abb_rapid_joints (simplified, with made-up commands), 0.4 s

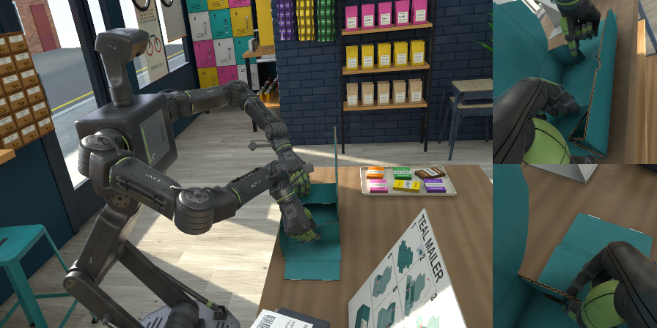R joints 70 21 -86 86 38 -91 162, 587 -99 855, 48 32 -82, 13 -95 -29, 0, tips 16 36 123, 18 47 121, 6 45 62, -11 43 56, -22 41 51. L joints 87 51 -107 103 92 -24 -11, 496 119 883, 10 -15 -98, -51 84 -18, 60, tips 15 -11 124, 21 -83 125, 4 -89 125, -13 -95 122, -26 -90 109. Torso joints 414. Base. Camera 662 -1068 1523, -24 89 -40, 97 21 -12
T_ROB_R: MoveAbsJ [69.5,21.5,-85.7,85.6,37.8,-90.7,162.1], v10, fine, tool0;
T_ROB_R: g_MoveTo 0.0;
T_ROB_R: Set_thumb [15.6,36.4,123.4];
T_ROB_R: Set_index [18.2,47.4,120.6];
T_ROB_R: Set_middle [6.4,44.9,62.4];
T_ROB_R: Set_ring [-10.5,42.8,56.2];
T_ROB_R: Set_little [-21.9,41.3,50.9];
T_ROB_L: MoveAbsJ [86.7,50.7,-107.4,102.7,91.5,-23.9,-11.5], v10, fine, tool0;
T_ROB_L: g_MoveTo 60.5;
T_ROB_L: Set_thumb [15.1,-10.6,124.2];
T_ROB_L: Set_index [21.2,-83.0,124.9];
T_ROB_L: Set_middle [4.0,-89.1,124.9];
T_ROB_L: Set_ring [-12.5,-95.5,121.9];
T_ROB_L: Set_little [-26.3,-89.9,108.8];
Set_torso [414.1];
Set_base [0.0,0.0,0.0];

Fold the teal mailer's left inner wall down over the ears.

T_ROB_R: MoveAbsJ [68.7,21.0,-86.3,84.2,38.0,-89.8,161.7], v30, fine, tool0;
T_ROB_R: Set_thumb [19.5,67.6,108.2];
T_ROB_R: Set_index [21.1,29.1,110.5];
T_ROB_R: Set_middle [6.3,44.9,63.2];
T_ROB_R: Set_ring [-10.7,43.1,56.1];
T_ROB_R: Set_little [-21.5,41.3,50.8];
T_ROB_L: MoveAbsJ [80.2,51.7,-100.3,112.5,50.3,-32.4,34.7], v100, fine, tool0;
T_ROB_L: g_MoveTo 61.8;
T_ROB_L: Set_thumb [14.9,-8.1,124.2];
T_ROB_L: Set_index [21.2,-84.2,124.8];
T_ROB_L: Set_middle [3.7,-84.3,125.3];
T_ROB_L: Set_ring [-12.5,-85.4,121.9];
T_ROB_L: Set_little [-27.5,-85.8,109.8];
Set_torso [412.2];
